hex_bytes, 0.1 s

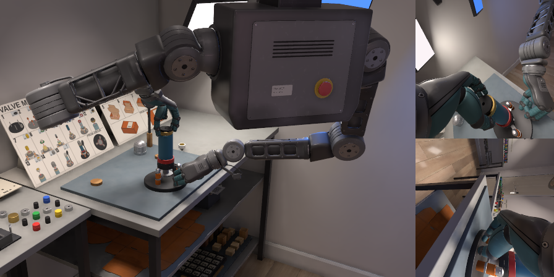R -76 701 1371, -58 62 52, -68 -2 -73, 5, tips 14 33 124, 15 61 125, 6 44 74, -10 40 66. L -125 529 1417, -2 100 -1, -63 -2 -78, 53, tips 15 -12 124, 24 -81 125, 6 -80 125, -10 -40 66. Base. Camera 738, 1 37 93, 100 -3 0

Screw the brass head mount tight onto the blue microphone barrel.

800800800800800800F2880080080080180C7FA8008008008008008008008008007FF80E5A4723800800800800800800800800800800800800800800800
